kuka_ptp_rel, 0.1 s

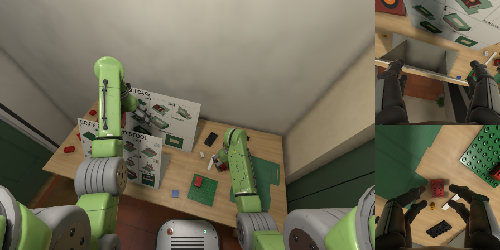R joints -1 -19 39 77 139 119 35, 426 -190 56, 0 -1 -100, -27 96 -1, 45, tips 18 -30 147, 18 30 146, -18 31 146, -18 -30 147. L joints 5 -8 88 35 67 -156 152, 518 234 303, 0 0 -100, -1 -100 0, 126, tips 18 74 147, 18 -74 147, -18 -74 147, -18 74 147. Torso joints 826. Base. Head 0 55. Camera 104 0 863, 57 0 -82, 0 -100 0

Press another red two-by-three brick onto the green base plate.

R: PTP_REL {A1 -0.02, A2 0.65, A3 -1.30, A4 -0.65, A5 1.03, A6 -1.92, A7 1.06}
R: GRIP(44.7)
